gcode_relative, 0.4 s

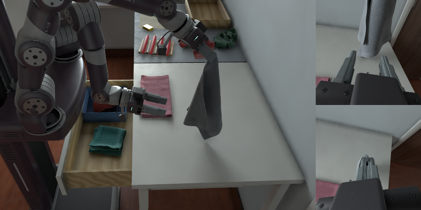R 581 -102 526, 69 3 -72, 30 -93 24, 3. L 445 -85 303, 97 -12 -21, -13 -99 0, 51. Base. Camera 377 -855 1015, 5 74 -67, 100 -4 2

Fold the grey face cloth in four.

T1 G91 G1 X0.0 Y0.0 Z0.0 A0.0 B0.0 C0.0 S0.2
